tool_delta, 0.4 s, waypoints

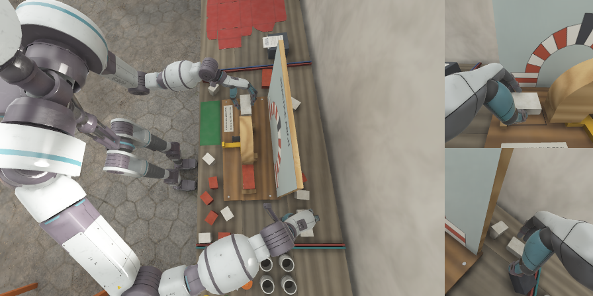R 200 915 -24, 1 100 6, 98 -2 21, 74, tips 21 11 153, 29 105 155, 6 105 155. L 12 934 529, 24 82 -52, -96 11 -26, 51, tips 21 -22 153, 30 -91 155, 6 -96 154. Base. Camera 1024, -11 95 30, 99 11 0

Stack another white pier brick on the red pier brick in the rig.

R461549534501494516501t500500500i500500500m500500500 L507516526499502501485t503480496i500513498m500506499 B500500500
